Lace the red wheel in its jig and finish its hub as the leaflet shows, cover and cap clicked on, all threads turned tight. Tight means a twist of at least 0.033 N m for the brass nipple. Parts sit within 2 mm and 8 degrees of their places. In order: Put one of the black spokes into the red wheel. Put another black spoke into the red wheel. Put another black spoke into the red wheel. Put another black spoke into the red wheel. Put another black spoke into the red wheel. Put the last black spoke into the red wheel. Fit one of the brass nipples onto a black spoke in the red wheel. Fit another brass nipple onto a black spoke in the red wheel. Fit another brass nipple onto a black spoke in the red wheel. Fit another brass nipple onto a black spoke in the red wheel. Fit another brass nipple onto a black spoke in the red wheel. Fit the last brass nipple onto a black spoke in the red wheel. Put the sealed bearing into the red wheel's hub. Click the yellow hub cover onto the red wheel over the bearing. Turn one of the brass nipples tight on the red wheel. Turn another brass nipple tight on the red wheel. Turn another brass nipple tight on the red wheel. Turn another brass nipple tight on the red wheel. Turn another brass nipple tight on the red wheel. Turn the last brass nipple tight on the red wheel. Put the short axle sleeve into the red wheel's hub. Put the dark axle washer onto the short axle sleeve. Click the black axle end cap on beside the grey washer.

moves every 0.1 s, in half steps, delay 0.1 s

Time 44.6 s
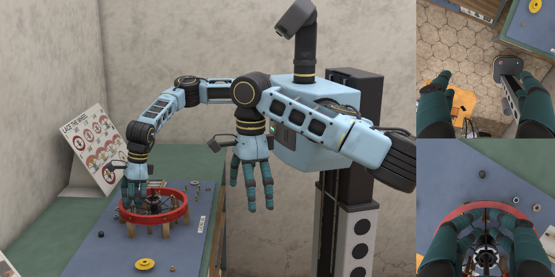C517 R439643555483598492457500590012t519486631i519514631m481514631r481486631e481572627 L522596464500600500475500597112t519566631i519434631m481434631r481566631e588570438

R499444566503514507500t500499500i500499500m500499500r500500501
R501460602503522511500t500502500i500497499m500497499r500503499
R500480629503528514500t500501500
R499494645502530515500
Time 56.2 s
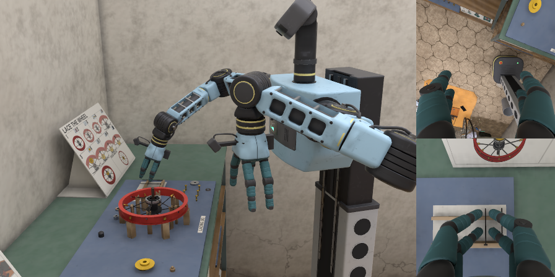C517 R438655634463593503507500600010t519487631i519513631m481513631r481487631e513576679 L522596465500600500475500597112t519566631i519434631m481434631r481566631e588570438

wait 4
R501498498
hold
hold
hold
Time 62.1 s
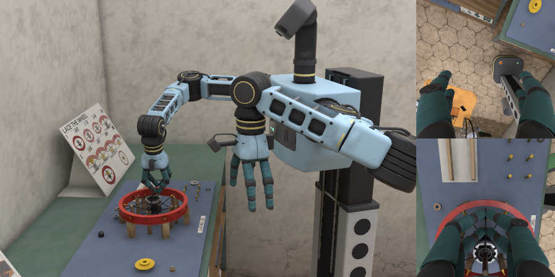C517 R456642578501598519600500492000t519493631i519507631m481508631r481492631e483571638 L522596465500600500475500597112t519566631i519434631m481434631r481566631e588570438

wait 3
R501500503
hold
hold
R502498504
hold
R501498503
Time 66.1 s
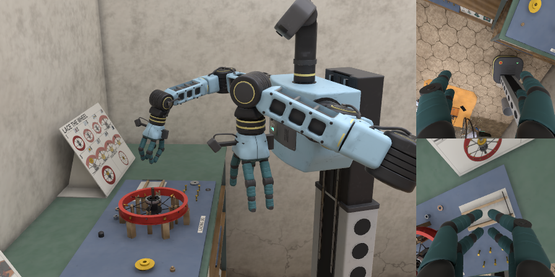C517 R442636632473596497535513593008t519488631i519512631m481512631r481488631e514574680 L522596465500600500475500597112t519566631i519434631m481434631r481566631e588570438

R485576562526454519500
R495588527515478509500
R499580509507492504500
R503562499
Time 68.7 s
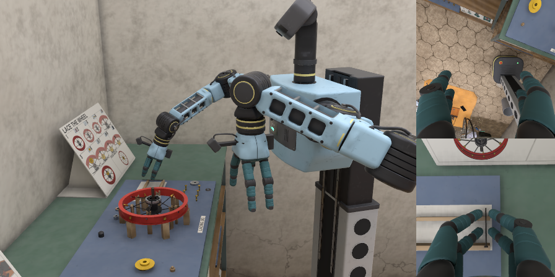C517 R439658642463593502507500600009t519488631i519513631m481512631r481488631e517577681 L522596465500600500475500597112t519566631i519434631m481434631r481566631e588570438

R503512499
R503506499
hold
hold
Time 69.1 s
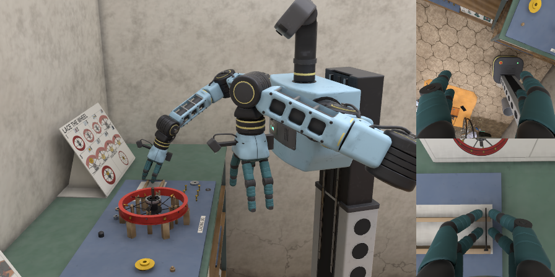C517 R439660642463593502507500600009t519488631i519513631m481512631r481488631e517577681 L522596465500600500475500597112t519566631i519434631m481434631r481566631e588570438

Rt500504500i500495500m500496500r500505500
hold
Ri500495500m500495500r500505500
Rt500504500i500495500m500495500r500505500
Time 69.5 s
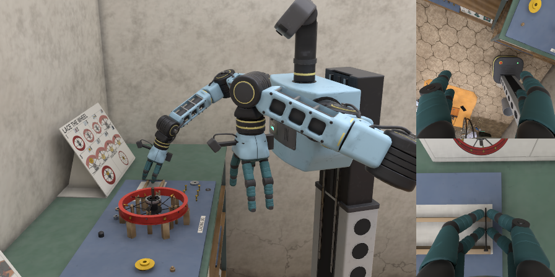C517 R439660642463593502507500600001t519491631i519508631m481509631r481492631e517577681 L522596465500600500475500597112t519566631i519434631m481434631r481566631e588570438

Rt500504501i500496500m500500501r500501500
Rm500501500
Rt500500499i500497498m500496498r500505498
R502498501m500495498
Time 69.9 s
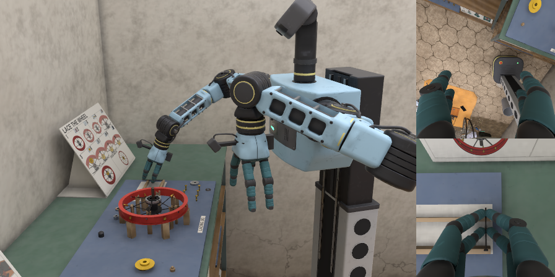C517 R439660642463593502507500600000t519494632i519507632m481509632r481492632e517577681 L522596465500600500475500597112t519566631i519434631m481434631r481566631e588570438

R502494501t500502498i500494498m500493498r500507498
R502488501m500493498
R503482499
hold
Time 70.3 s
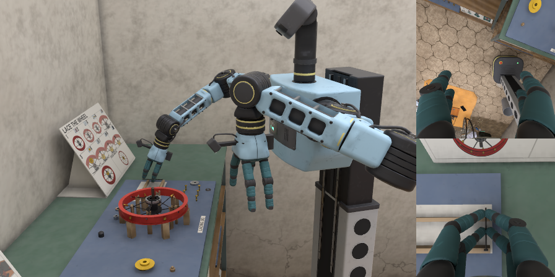C517 R439659643463593502507500600000t519493631i519505631m481508632r481493632e517577681 L522596465500600500475500597112t519566631i519434631m481434631r481566631e588570438

hold
hold
R500498500
hold
R502498501
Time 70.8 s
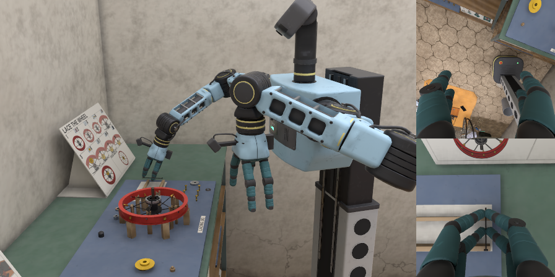C517 R439658642463593502507500600000t519493631i519505631m481508632r481493632e518577682 L522596465500600500475500597112t519566631i519434631m481434631r481566631e588570438

R502488501
R503460499
R507438488495512497500i500496498
R517430461482540491500
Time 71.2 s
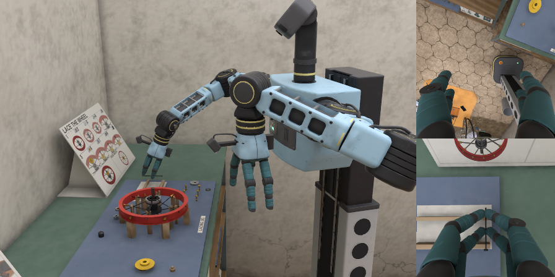C517 R439653642463593502509501600000t519493631i519505631m481508632r481493632e519576682 L522596465500600500475500597112t519566631i519434631m481434631r481566631e588570438

R531442432472568485500
R537458410465590481500
R542472399464600478500
R544480395465606476500e446488466 Le500502500
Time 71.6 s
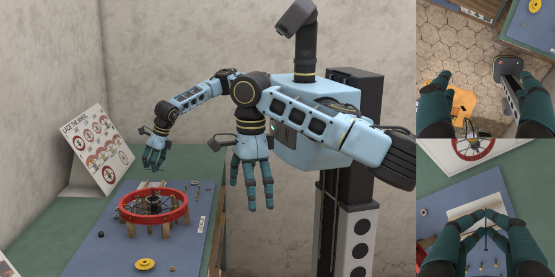C517 R444645631471596500546514588000t519493631i519505631m481508632r481493632e517575681 L522596465500600500475500597112t519566631i519434631m481434631r481566631e588570438

R547484395469608474500
R545484396476610474500
R547484395481610474500
R546484392486610473500i500497499
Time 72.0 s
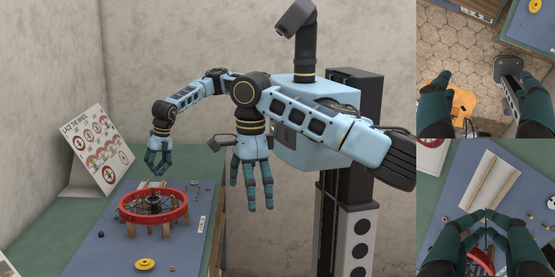C517 R452642611486599498594514531000t519493631i519505631m481508632r481493632e504573673 L522596465500600500475500597112t519566631i519434631m481434631r481566631e588570438

R547484390491610473500e432490427
R547484390497612475500e431486417
R548484389503612476500t500502499i500497498
R547484390512612477500
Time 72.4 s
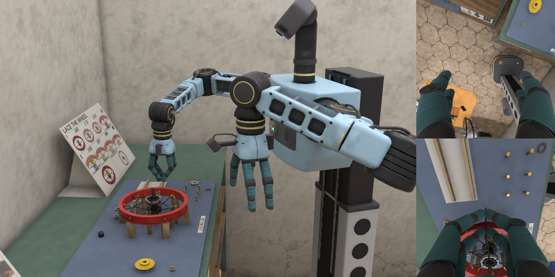C517 R459640594498600499597502474000t519493631i519506632m481508632r481493632e496572664 L522596465500600500475500597112t519566631i519434631m481434631r481566631e588570438

R547484390515608479500
R545486394521604482500
R540492409520588487500
R528508440514562492500
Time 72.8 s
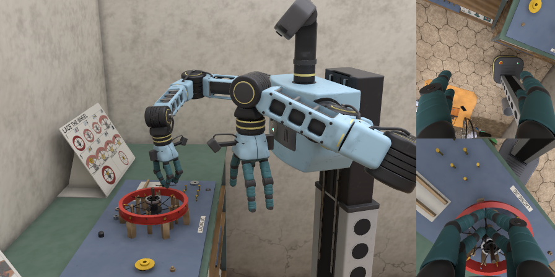C517 R468637573513599507557498418000t519493631i519506631m481508632r481493632e484571642 L522596464500600500475500597112t519566631i519434631m481434631r481566631e588570438

R517522468508534495500
R509530489
R503528499
hold
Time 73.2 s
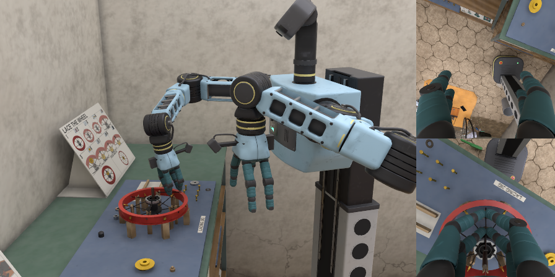C517 R470641569517598509544501410000t519493631i519506631m481508632r481493632e482572637 L522596464500600500475500597112t519566631i519434631m481434631r481566631e588570438

hold
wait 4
R501500503
hold
hold
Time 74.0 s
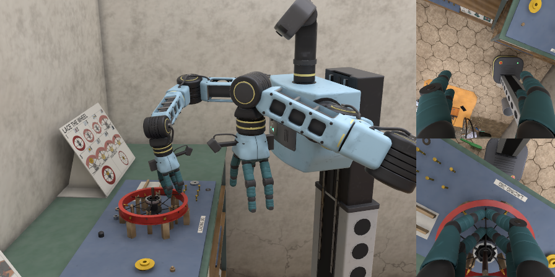C517 R469642569517598508544500410000t519493631i519506631m481508632r481493632e482573637 L522596464500600500475500597112t519566631i519434631m481434631r481566631e588570438

R502500504
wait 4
R501502503
R501506503499500502500
R501510503
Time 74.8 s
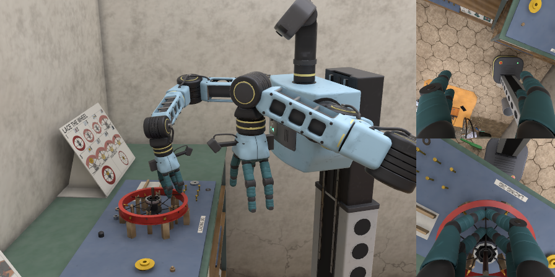C517 R469642569517598508544500410000t519493631i519506631m481508632r481493632e482573637 L522596464500600500475500597112t519566631i519434631m481434631r481566631e588570438

R501510503
R501510503
R502508504
R503506502
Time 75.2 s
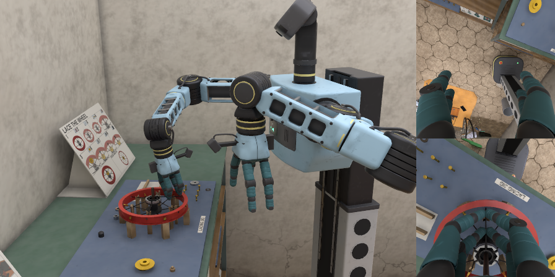C517 R469644569516598508544500410000t519493631i519506631m481508632r481493632e482574637 L522596465500600500475500597112t519566631i519434631m481434631r481566631e588570438

R503506502
Rt500499500i500500499m500497498r500503498
Rt500495500i500505500m500502499r500497499
Rt500493500i500509500m500506499r500494499
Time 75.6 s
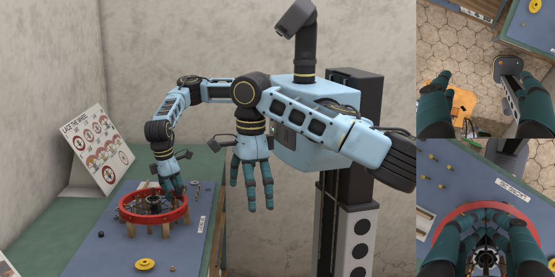C517 R470645569516598508544500410000t519493631i519506631m481508632r481493632e482575637 L522596465500600500475500597112t519566631i519434631m481434631r481566631e588570438

Rr500493499
Rm500505500
Ri500502500r500497500
Rm500501500r500499500
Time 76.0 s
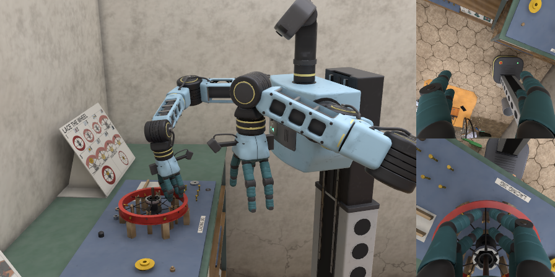C517 R470645569516598508544500410012t519486631i519514631m481513631r481487631e482575637 L522596464500600500475500597112t519566631i519434631m481434631r481566631e588570438

Ri500499500
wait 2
R501480503
R501458503
R501428503
R502408501
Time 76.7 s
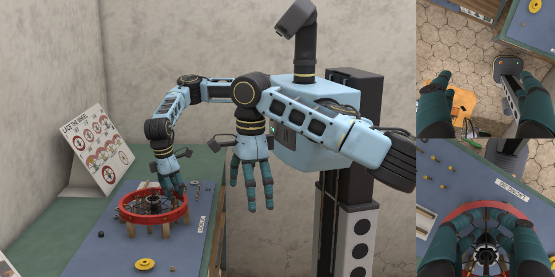C517 R469643570516598508544500410012t519486631i519514631m481514631r481486631e482574637 L522596464500600500475500597112t519566631i519434631m481434631r481566631e588570438

R503392502e505448503
R503388502e504452500
R502404504e504460498
R501428503e504470498
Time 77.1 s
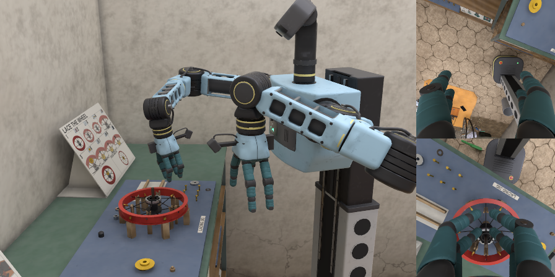C517 R470626570515598508544500410012t519486631i519514631m481514631r481486631e483566639 L522596465500600500475500597112t519566631i519434631m481434631r481566631e588570438

R501460503
hold
hold
hold
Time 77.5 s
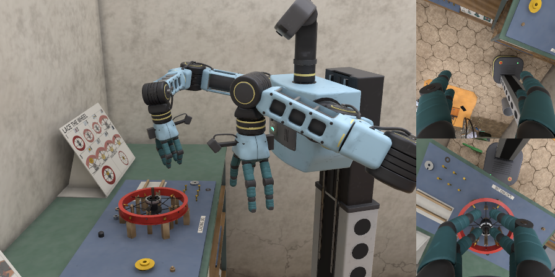C517 R469617570516598508544500410012t519486631i519514631m481514631r481486631e484562639 L522596464500600500475500597112t519566631i519434631m481434631r481566631e588570438

hold
B496502495
B485506481
B472512463
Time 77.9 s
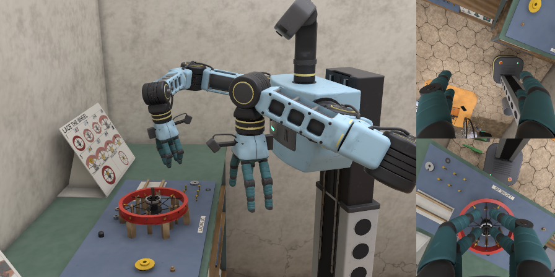C517 R470617571516598508543500410012t519486631i519514631m481514631r481486631e485562639 L522597465500600500476500597112t519566631i519434631m481434631r481566631e588570438

B464517452
B465517453
B473512465
B486506483
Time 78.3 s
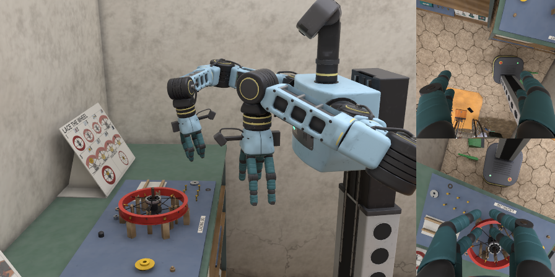C517 R489616582516599505531500405012t519486631i519514631m481514631r481486631e509562648 L527596471499600500489500599112t519566631i519434631m481434631r481566631e587570435

hold
hold
hold
hold
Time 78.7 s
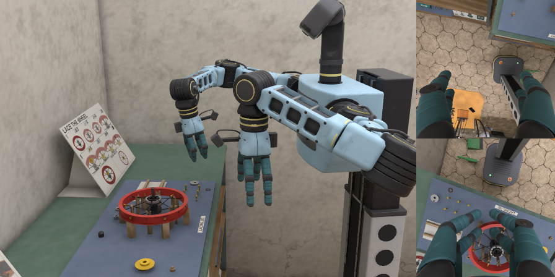C517 R489617583518598505529500404012t519486631i519514631m481514631r481486631e515562649 L524597471501600500491500600112t519566631i519434631m481434631r481566631e585570435

hold
hold
hold
hold
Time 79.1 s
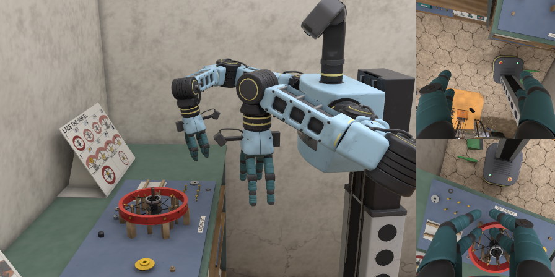C517 R490616583517598505529500404012t519486631i519514631m481514631r481486631e515562649 L526596471500600500491500600112t519566631i519434631m481434631r481566631e586570435

hold
R503498502
hold
hold
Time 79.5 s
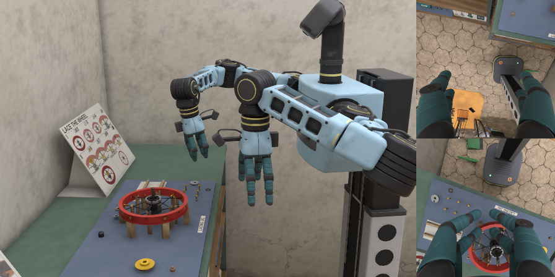C517 R490616583517598505529500404012t519486631i519514631m481514631r481486631e515562649 L525596471500600500491500600112t519566631i519434631m481434631r481566631e586570435

R499508516489512484500t500497500i500503500m500503500r500497500
R496520533476524466500
R493532552460540447500
R493540568451554434500
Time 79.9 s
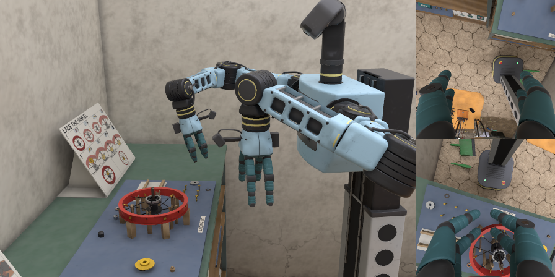C517 R490618586529596496520489403017t519483631i519516631m481516631r481484631e516564651 L525596471500600500491500600112t519566631i519434631m481434631r481566631e586570435

R495546577447566427500
R495550580448572425500
R497552581453578428500
R497552581459582430500
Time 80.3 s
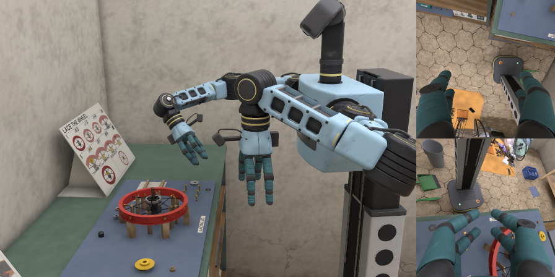C517 R489626597555569452472461412018t519483631i519517631m481517631r481483631e523577663 L525596471500600500491500600112t519566631i519434631m481434631r481566631e586570435

R499552582465588431500
R502552581468592433500
R503554582476596436500
R503554582481596439500
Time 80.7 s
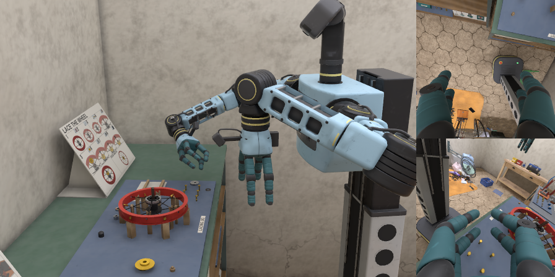C517 R489634610539534414419468450018t519483631i519517631m481517631r481483631e534586674 L525596471500600500491500600112t519566631i519434631m481434631r481566631e586570435

R504554578489592446500
R504552569493580454500
R505552545497554470500
R502550523
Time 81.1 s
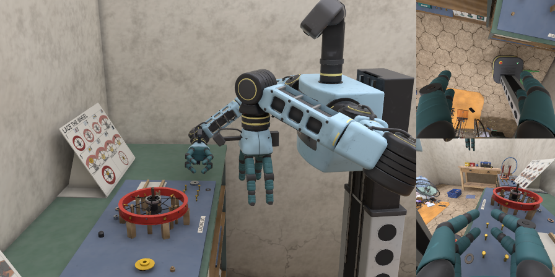C517 R488643623499521402400496500018t519483631i519517631m481517631r481483631e550587683 L525596471500600500491500600112t519566631i519434631m481434631r481566631e586570435

R501546506500510496500
R501540498
R503526499
R503512499
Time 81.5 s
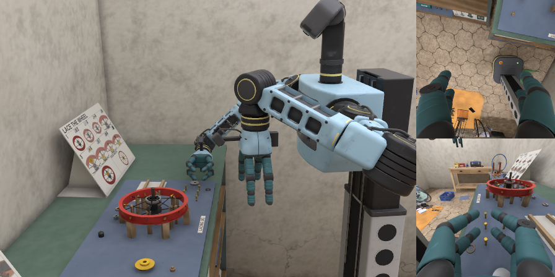C517 R488651624492521402400500508018t519483631i519517631m481517631r481483631e550590682 L525596471500600500491500600112t519566631i519434631m481434631r481566631e586570435

hold
hold
hold
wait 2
R504498498
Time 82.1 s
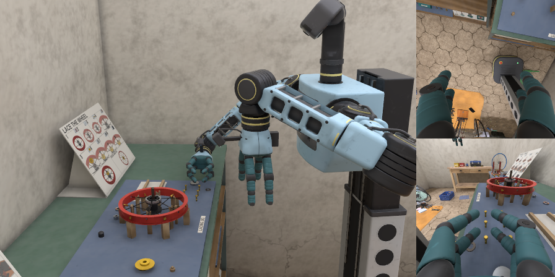C517 R488652624492521403400500508018t519483631i519517631m481517631r481483631e550590682 L525596471500600500491500600112t519566631i519434631m481434631r481566631e586570435

hold
hold
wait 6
R500508500
R498516499
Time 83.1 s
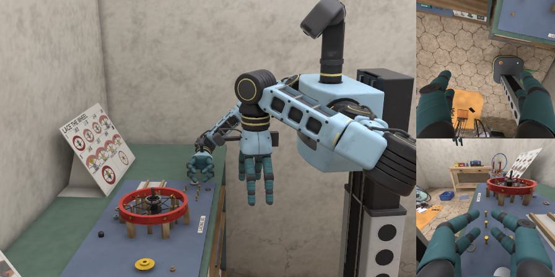C517 R488652624492521403400500508018t519483631i519517631m481517631r481483631e550590682 L525596471500600500491500600112t519566631i519434631m481434631r481566631e586570435

R499522497
R501522498
R501518498500500500500
R502512501
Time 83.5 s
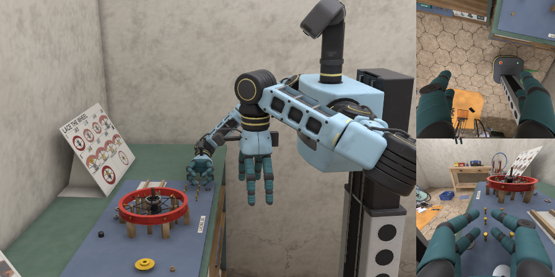C517 R488655624492521402400500508018t519483631i519517631m481517631r481483631e549592681 L525596471500600500491500600112t519566631i519434631m481434631r481566631e586570435

R502506501
hold
hold
Rt500504500i500495500m500495500r500505500
hold
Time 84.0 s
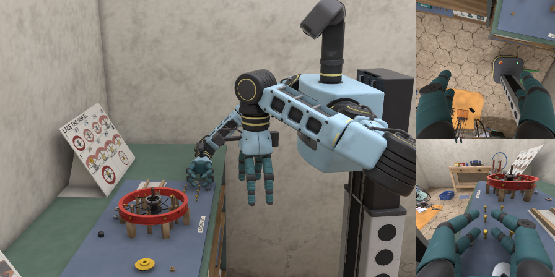C517 R488657624492521402400500508018t519483631i519517631m481517631r481483631e548593680 L525596471500600500491500600112t519566631i519434631m481434631r481566631e586570435

hold
Rt500504500i500495500m500495500r500505500
Rt500504500i500495500m500495500r500505500
Rt500504500m500495500r500505500
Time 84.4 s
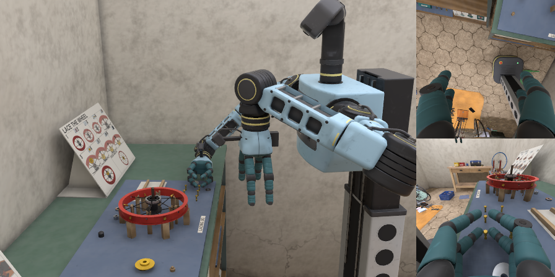C517 R488657624492521402400500508009t519487631i519512631m481512631r481488631e548593680 L525596471500600500491500600112t519566631i519434631m481434631r481566631e586570435

Rt500504500i500495500m500501500r500499500
Rt500504500i500495500m500501499r500499499
Rt500504500
Rt500504500
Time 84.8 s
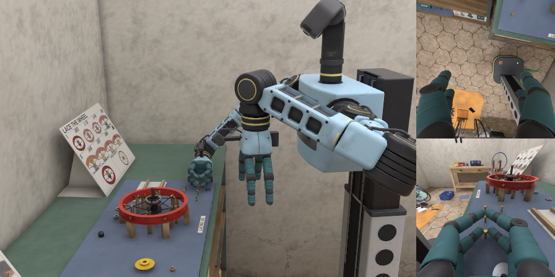C517 R488657624492521402400500508000t519492631i519506631m481512632r481488632e548593680 L525596471500600500491500600112t519566631i519434631m481434631r481566631e586570435

Rt500500499i500498499m500496499r500504499
Rt500501499i500497498m500495499r500505499
hold
hold
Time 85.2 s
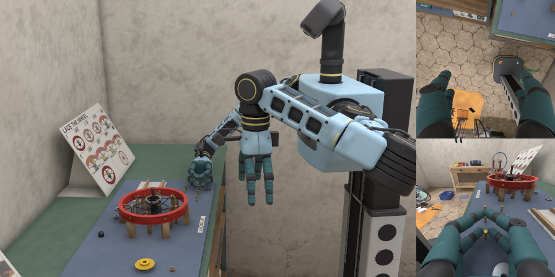C517 R488657624492521402400500508000t519492631i519506631m481511631r481489631e548593680 L525596471500600500491500600112t519566631i519434631m481434631r481566631e586570435

R503486499i500497499
R501470498500498500500
R501450494503490502500
R500438486508476505500
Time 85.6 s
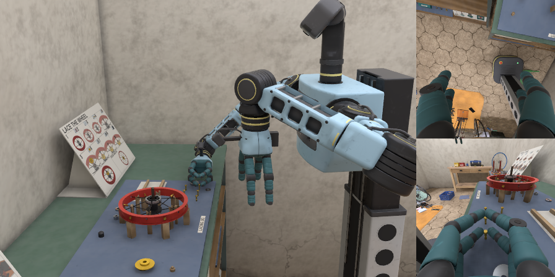C517 R488654624493521402400500507000t519492631i519506631m481511631r481489631e549591681 L525596471500600500491500600112t519566631i519434631m481434631r481566631e586570435

R499448464519448514500e457480483
R497466444529420525500
R495482429538404538500
R495488424541398547500
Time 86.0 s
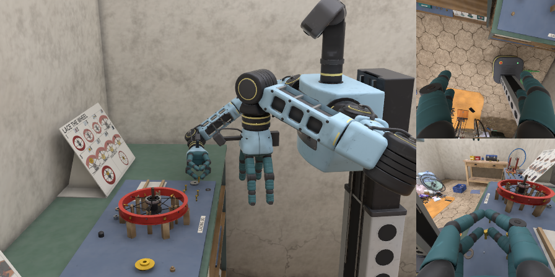C517 R488647619515530406402493482000t519492631i519506631m481511631r481489631e543589679 L525596471500600500491500600112t519566631i519434631m481434631r481566631e586570435

R496490422542400557500
R502488421543404564500
R504488422542410573500
R505488423538416580500
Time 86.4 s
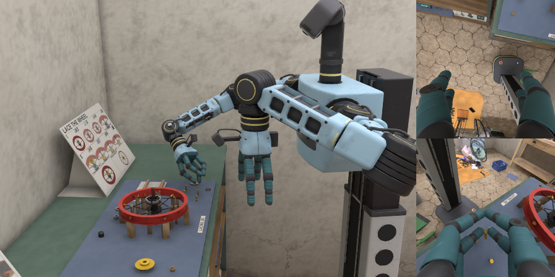C517 R488646606549560437434479428000t519492631i519506631m481511631r481489631e528586668 L525596471500600500491500600112t519566631i519434631m481434631r481566631e586570435

R505488423533420587500
R507490424528424591500e475450473
R508490427523430596500e484452483
R511492429516434599500e492458490
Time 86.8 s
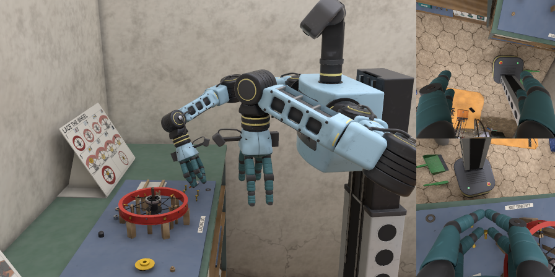C517 R488645592527594479495480402000t519492631i519506631m481511631r481489631e521575661 L525596471500600500491500600112t519566631i519434631m481434631r481566631e586570435

R512494432508440601500
R512500435501446597500
R509520451498462572500
R505538470495478542500
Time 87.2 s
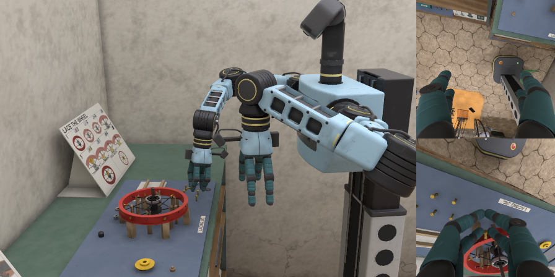C517 R488645582481597487534494406000t519492631i519506631m481511631r481489631e520572660 L525596471500600500491500600112t519566631i519434631m481434631r481566631e586570435

R497544486
R492536495499498506500
R492520497
hold
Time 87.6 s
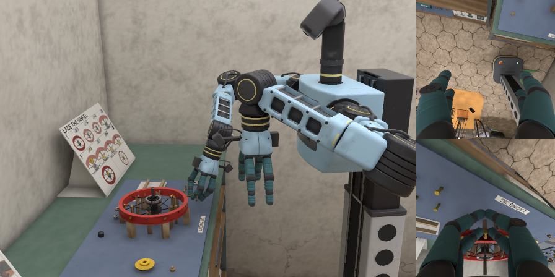C517 R487651577464592483544500410000t519492631i519506631m481511631r481489631e519576658 L525596471500600500491500600112t519566631i519434631m481434631r481566631e586570435

R501502503500500500500
hold
hold
hold
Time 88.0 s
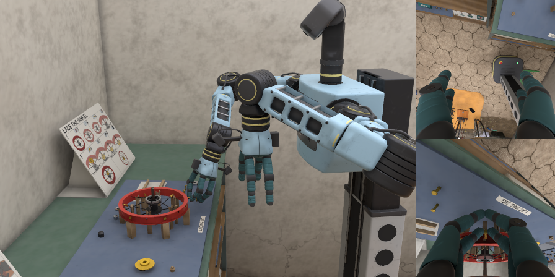C517 R487652577464592483544500410000t519492631i519506631m481511631r481489631e519576658 L525596471500600500491500600112t519566631i519434631m481434631r481566631e586570435

hold
hold
R501500503
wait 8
R502500501499502502500
R499500502498502503500
R497500501
